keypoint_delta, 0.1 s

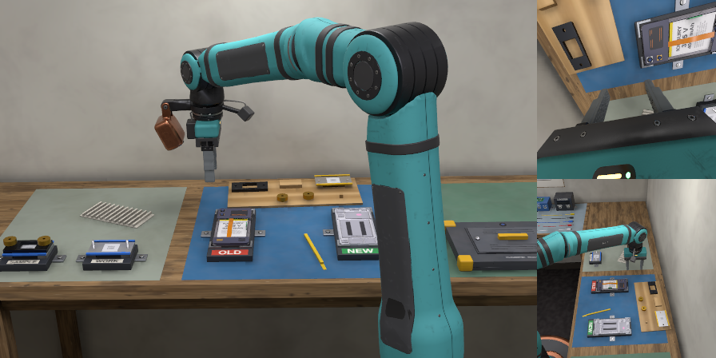R -138 603 1447, 0 100 -1, 1 -1 -100, 62. Camera 696, -1 40 92, 100 2 0

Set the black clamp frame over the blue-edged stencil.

R556520565501500502502501502
